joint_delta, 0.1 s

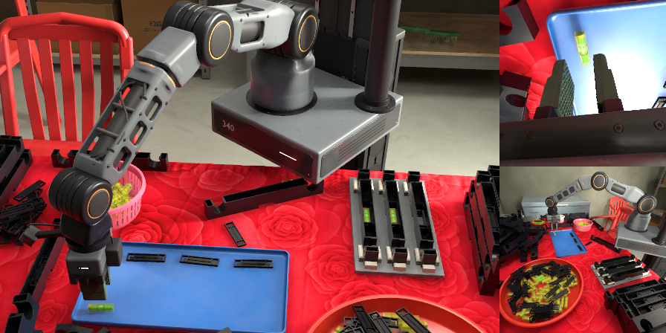R joints -11 65 56 0 59 58, 657 111 63, 1 0 -100, -73 -68 -1, 24. Torso joints 478. Base. Camera 1058 826 866, -60 -55 -58, -68 73 0

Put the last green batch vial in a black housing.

R500502500500498499500 B500500500
